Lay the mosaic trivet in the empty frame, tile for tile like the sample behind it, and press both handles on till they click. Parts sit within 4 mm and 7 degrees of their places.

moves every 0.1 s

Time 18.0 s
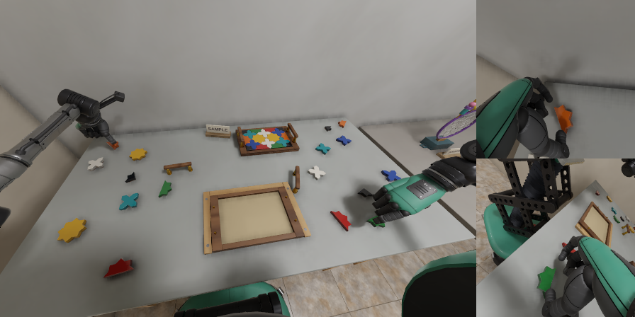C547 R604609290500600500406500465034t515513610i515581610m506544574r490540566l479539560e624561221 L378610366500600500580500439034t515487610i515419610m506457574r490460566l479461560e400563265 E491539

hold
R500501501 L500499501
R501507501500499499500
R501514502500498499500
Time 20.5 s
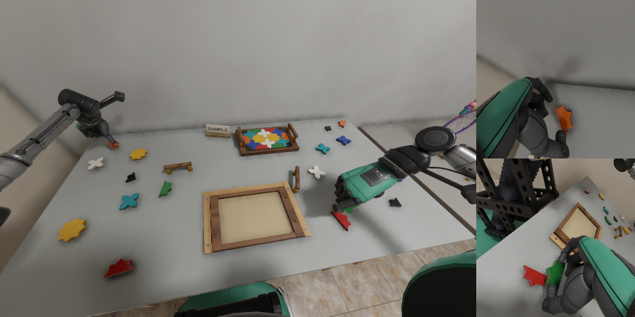C547 R572604296502600500405502469024t516520607i516574608m506544565r490541558l478541553e627557231 L378609366500600500580500440034t515487610i515419610m506457574r490460566l479461560e400563265 E491539

R430498509500505501500m500501498r500501499l500501498e505459547
R432499509500505502500e498443557
R433500510501505502500e486434564
R433502510501505501500r499501499e469437569
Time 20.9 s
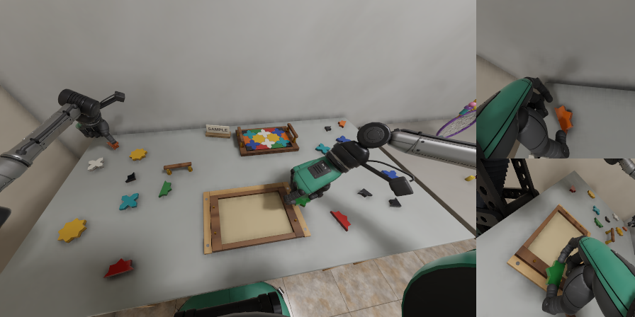C547 R543603300502600500403502476024t516520607i516574608m506545563r490541557l478541551e625533256 L378609366500600500580500440034t515487610i515419610m506457574r490460566l479461560e400563265 E491539

R432505509501504501500
R432507509501504502500
R436509508501504502500
R449511506501503502500
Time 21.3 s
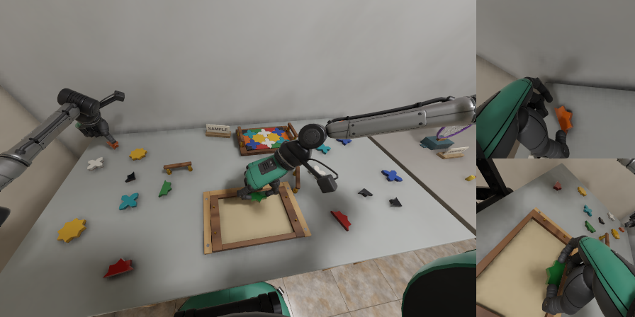C547 R515606303502600500402502481024t516520607i516574608m506545563r490542556l478542551e604515283 L378609366500600500580500440034t515487610i515419610m506457574r490460566l479461560e400563265 E491539

R464511505501503502500
R481507503
hold
hold
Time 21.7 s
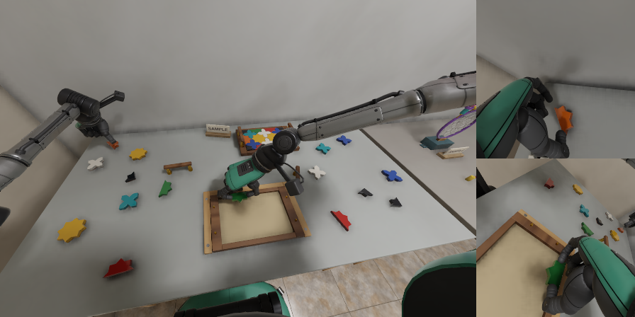C547 R505609305501600500401501484024t516520607i516574608m506545563r489542556l478542551e594515290 L378609366500600500580500440034t515487610i515419610m506457574r490460566l479461560e400563265 E491539

R501500500500500501500
hold
hold
R500500502 L498507501
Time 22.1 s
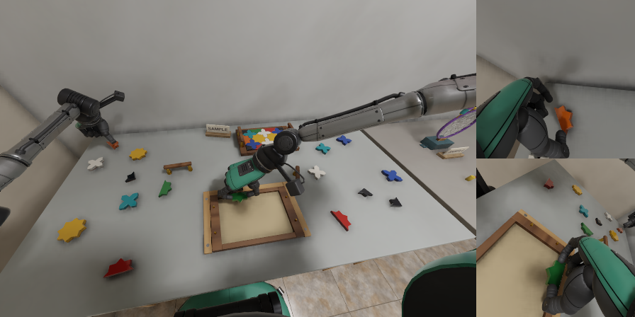C547 R505609305500600500401500484024t516520607i516574608m506545563r489542556l478542551e595515290 L378609366500600500580500440034t515487610i515419610m506457574r490460566l479461560e400563265 E491539

R501501504 L496515502500499500500
R501504503 L497518502
R501508501 L499516500
R500510500 L500511500
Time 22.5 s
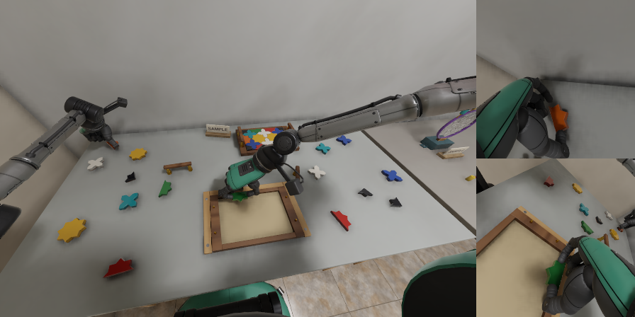C547 R505611306500600500401500484024t516520607i516574608m506545563r489542556l478542551e595517290 L377616367500600500580500440034t515487610i515419610m506457574r490460566l479461560e402564266 E491539

R500510501 L500506499t501497497i501503497
R500507501 L500502500t501495497i501505498
R500504501t500507498i501493498r500501500 L500501500t501495497i501505498
R500502501t500503499i500498499 Lt500496499i500505500
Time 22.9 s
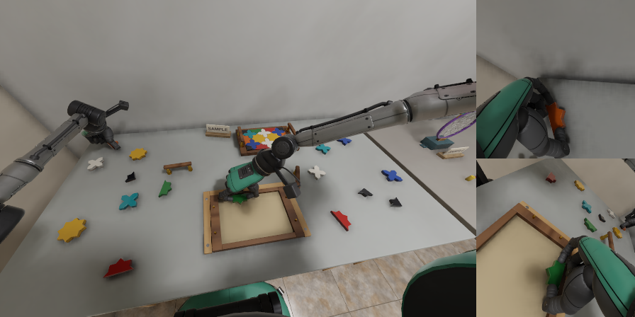C547 R505615306500600500401500484024t516520607i516574608m506545563r490542556l478542551e594519292 L377618367500600500580500440028t516483607i516424608m506457574r490460566l479461560e402565266 E491539

Rt500499500i500501500r500499500 Lt501495500i501505500
Rr500499500 Lt500499500i500501500
R500500500t499498501i500502500 Lt500497499i500503498m500500499r500500499l500500499
Rt499497502i500503500 Lt500493498i501507497m500500497r500500497l500500497
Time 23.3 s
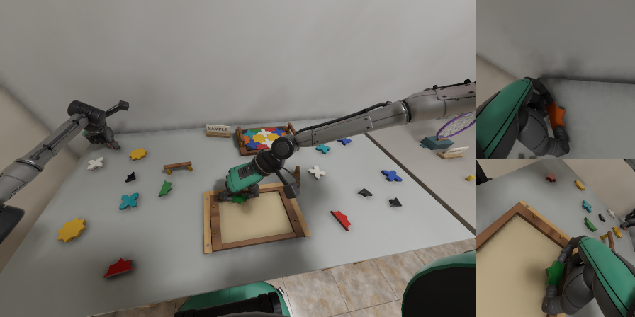C547 R505615307500600500401500484026t516518607i516575608m506545563r490542556l478542551e594519292 L377618367500600500580500440025t516481607i516425608m506457574r490460566l479461560e402565266 E491539

R500499500t499496503i499504501 L500496500t501491498i502509497l501500497
R500492499t500497502i499504502m500500502r500500501l500499501 L500474500m500500497r500500497
R502484499t500498500m500499506r500498503 L502452499t501490498i501509498m500500497r500500497l501499497
R512481500500504500500i500501501r500499506l500499504 L510452493500502500500m500500497
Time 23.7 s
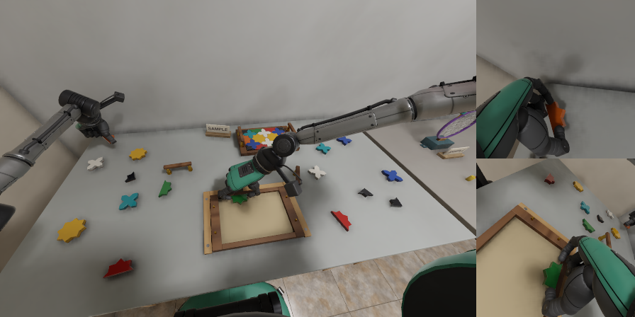C547 R506612306500600500401500484032t516515609i515580609m506544565r490541557l478541551e595517290 L377607367500600500580500440024t517481607i517426607m506456570r490460563l479461556e400562266 E491539

R526482501500509500500t500501497i500497498m500499509r500499509l501498508 L520465486499504500500m500500497r500500497e485493487
R544485504500514500500t501504498i501495498 L534474478499507500500m500500497r500500497l500500498
R556487505500518499500t501505498 L545478472499509500500
R554491503500517499500i501496499 L544485472499508500500m500500497r500499497l500500498
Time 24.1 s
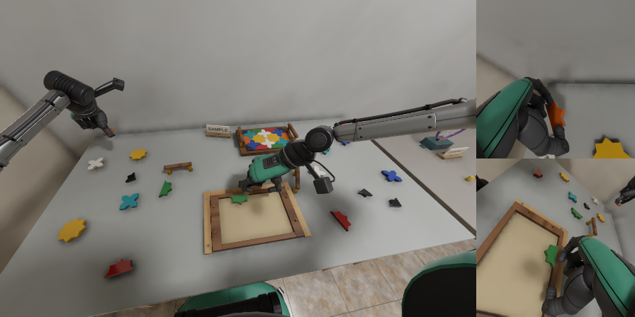C547 R523605308500600500400500504027t516518607i516576608m506543574r490540566l479539559e611516275 L390595358499600500574501433024t516480607i516426608m506456566r490460559l479460554e393562258 E491539

R545495503500515500500t501505500i501495500 L536491476499506499500
R541497504500514499500t500504500 L531494479499506499500
R536498503500512498500e524534457 L528496483499506499500m500499498r500499499l500499499
R526499501499508499500t500501500i499500500e514524470 L521498487500504499500e499501498
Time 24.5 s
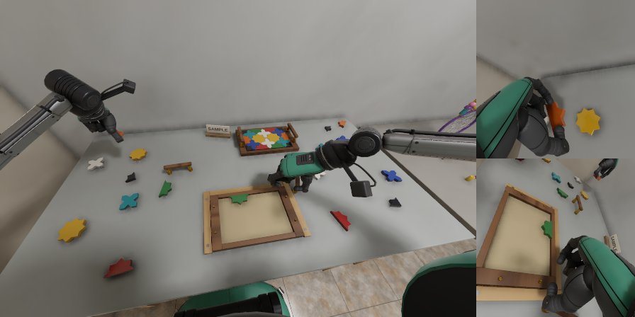C547 R540604309500600501403500524020t517522607i517571608m506543574r490540566l479539559e625528255 L404591349500600500568500427024t516480607i516426608m506456564r490459557l479460552e390563253 E491539

R517500500499505499500t500499499i500497499r500500499e504498486 L515499490500503499500e497500496
R516500501500505499500t500498500i500499500r501500500e498476493 L513500492499503500500r499499499l500499499
R517500501500505499500t500500499i500499500r501500500e497473493 L512500492499503500500
R518499502500506499500t500502500i500501500r500500501e498479491 L513499492
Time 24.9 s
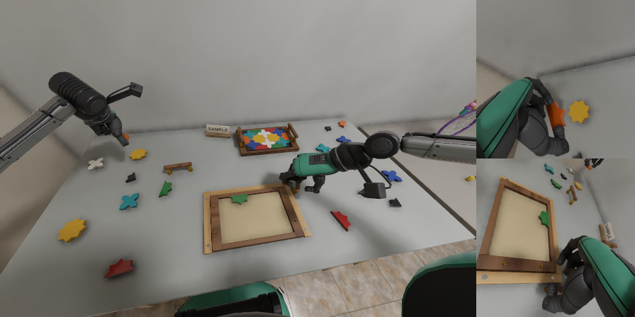C547 R548604310500600500405500532020t517521606i517570607m506543574r491540566l479539559e626522250 L410591345500600500565500424025t516480607i516426608m506455563r490458556l478458551e389564252 E491539

R518500501500506500500t500502500i500501500r499500500e498483491 L513498491500502499500
R517500501500505500500 L514498492500503500500
R517499501500505500500 L513498492500503500500
R532500502500511500500 L526500483499505500500
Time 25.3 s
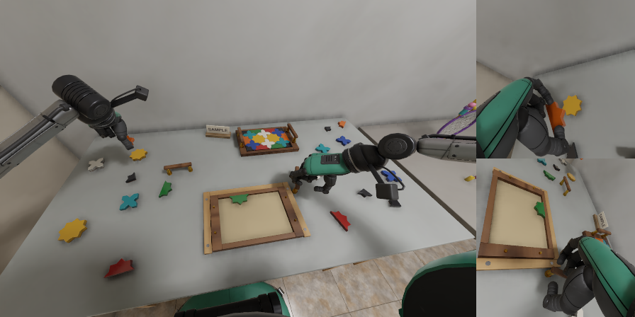C547 R555604310500600500408500540018t516523606i517570607m506543574r490540566l479539559e625516246 L416591342500600500562500421025t516480607i516426608m506455563r490458556l478458551e389564251 E491539

R555500504500518499500 L543500472499508500500
R569501505500522500500 L554500465500510500500
R572503505500524500500 L557499463500511500500
R570508505500523500500e498495480 L558500464499511500500
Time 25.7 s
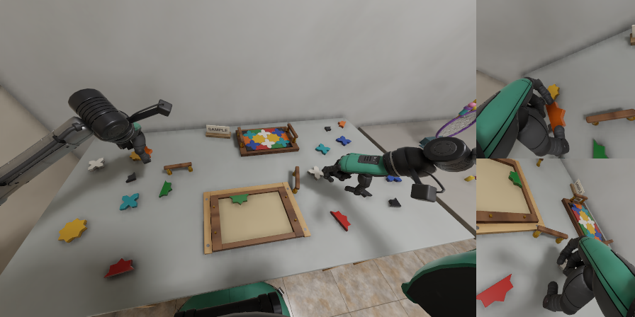C547 R582605313500600501425499566018t516523606i517570607m506543574r490540566l479539559e624509233 L437590328500600500550500414025t516480607i516426608m506455563r490458556l478458551e390568251 E491539

R566512505499522499500 L557501465499510499500e513509513
R554516504499518499500 L557502465499510499500e517510516
R538517503500513499500 L557502465499511500500e523512519
R521513501500507499500e504510499 L559503469499511500500e530513523
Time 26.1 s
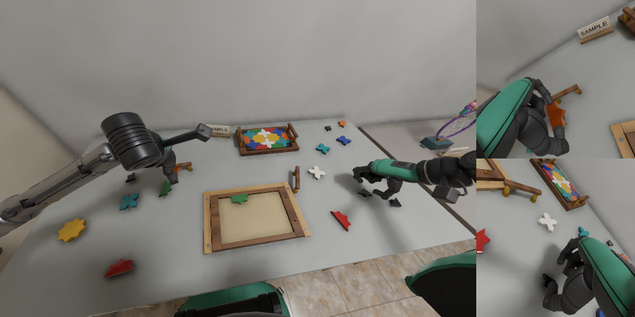C547 R605610314500600500445500584018t516523606i517570607m506543574r490540566l479539559e624511229 L462591313500600500536500407025t516480607i516426608m506455563r490458556l478458551e398572257 E491539

R508506500e502506499 L561505473500511500500e536511526
L560506473500510500500e534499530
L556507471499510499500e530486532
L541509470499508499500e521483524
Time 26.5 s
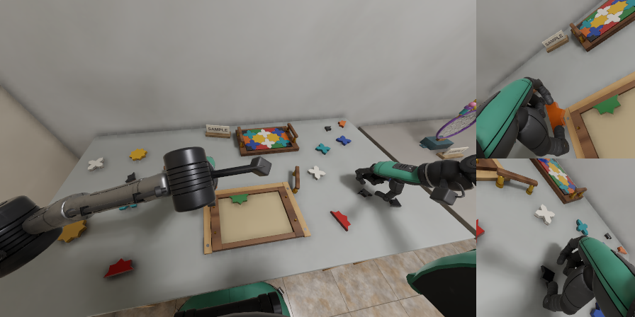C547 R607612314501600500447501585018t516523606i517570607m506543574r490540566l479539559e625512229 L488593300500600500522500402025t516480607i516426608m506455563r490458556l478458551e412572269 E491539

L523511471499506500500e511488513
L509525480e499489505
L502546492e492498496
L499541499e492505493
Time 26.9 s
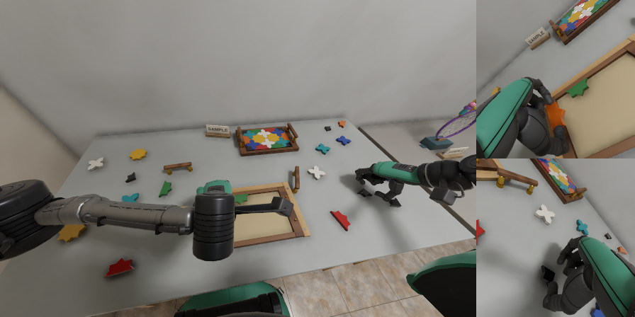C547 R607612314501600500447501585018t516523606i517570607m506543574r490540566l479539559e625512229 L494605292499600500516500401025t516480607i516426608m506455563r490458556l478458551e413568273 E491539

L499518500
L500503500
hold
hold
hold
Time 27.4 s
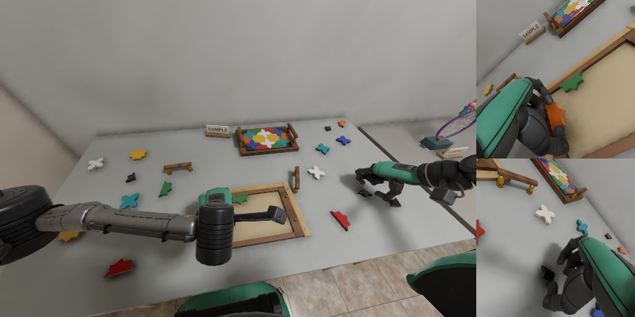C547 R607612314501600500447501585018t516523606i517570607m506543574r490540566l479539559e625512229 L494610292500600500516500401025t516480607i516426608m506455563r490458556l478458551e413569271 E491539

R499506500 L500503500500502500500
R498512500500500501500 L500507499
R499513500 L499510499500501500500
R500510500t500502500i500498500 L499510499
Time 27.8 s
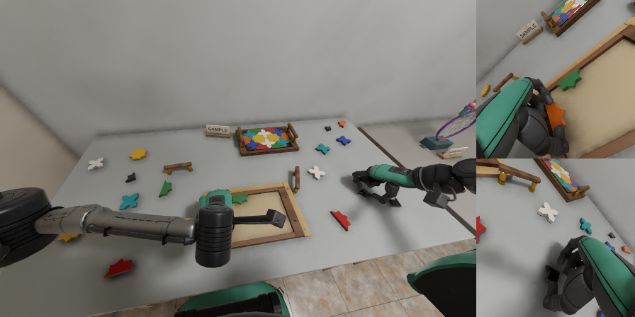C547 R607616314500600500447500585018t516523606i517570607m506543574r490540566l479539559e626515230 L494613292500600500514500401025t516480607i516426608m506455563r490458556l478458551e412570270 E491539

R500506500t501505500i501495500 L498507500
L498504500t500492498i501507498r500499500
R500500500i501495500 Lt500497499i500502499
Ri500496500 L500501499t500501500i500499500r500501500
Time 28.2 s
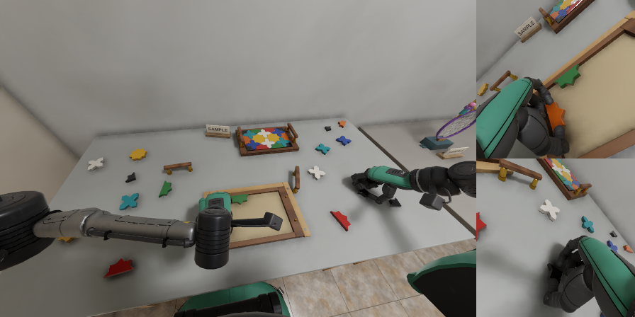C547 R607618314500600500447500585011t517528606i518565607m506543574r490540566l479539559e626516231 L493615292500600500514500401025t517480607i516426608m506455563r490457556l478458551e411571270 E491539

Rt500501500i500496500 Lt499502500r500501500
Rt500502500i500496500 Li500498500
Rt500503500i500495500 L500500500t499503502i500498500
Rt500501499i500499499 L500499500t499504503i499496501
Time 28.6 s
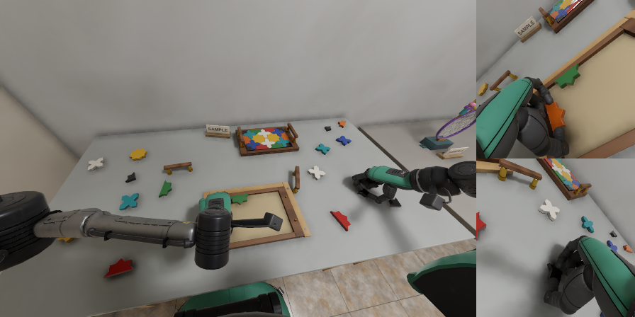C547 R607618314500600500447500585008t517529607i518562608m506543574r490540566l479539559e626516231 L493615292500600500514500401028t516483607i516424608m506455563r490458556l478458551e411571270 E491539

Rt501504498i501496498m500500498r500501498l500501498 L500492500i499496502m500500501r500500501l500500501
R500499499t501508496i502493495m500500497r500500497l501500497 L500484502500501500500t500502501m500501505r500500503l500502504
R500494499t501508497i502492496m500500497l501501497 L497481513500504500500t500500499i500499501m500502507r500501503l500501503
R498487500500499500500t500509496i501490495m500500497r500500497l501501497 L491482525501509500500t501498497i501503498m500501510r500501509l501502507e483480499
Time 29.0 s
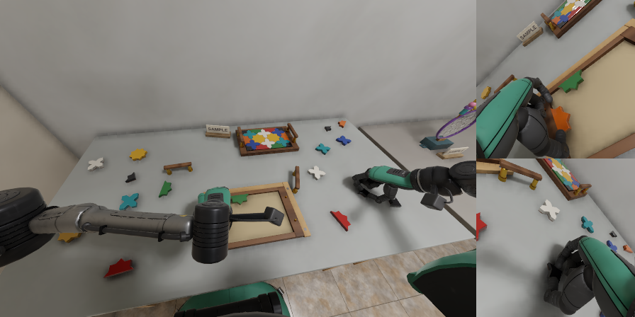C547 R607617314500600500447500585008t518530606i519562608m506543571r490540564l479539557e626515230 L493610294500600499512499401033t515486609i515420610m506457567r490459559l478460554e410569270 E491539

R489481500500496500500t500509496m500500497r500500497 L475484534501515500500t501493497i501505498
R478478501500493500500m500500497l500500498 L458486538500519499500t501496498l501501505
R466479506500488500500m500500497r500500497l500500498 L443489532500522499500t500496499i500504500
R458482513500484500500e500500517 L434492522501524499500t500497500i500505500
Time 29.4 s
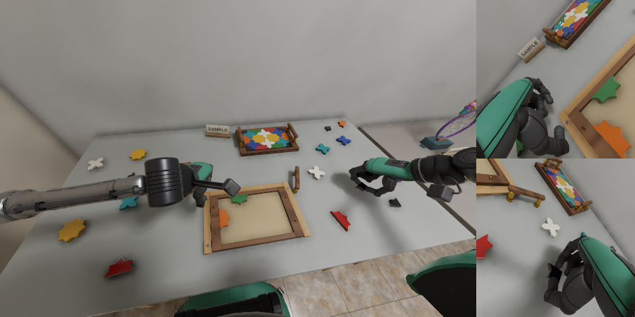C547 R598608315500600500438500578008t518530607i518562608m506543568r490540561l479540554e625512230 L477604309499600499485499401025t516481607i516425608m506457574r490460566l479461560e391557258 E491539

R453487524500481500500m500500497r500501497l500501498 L434496508501524499500t500497500
R451491532500480500500 L439498499501523500500t501497500
R449495531500482500500 L447499504501522500500t500501500
R447497527500483501500m500501498r500501498l500501498 L454499515501520500500t500499499i500504499m500500499r500500498l500500499
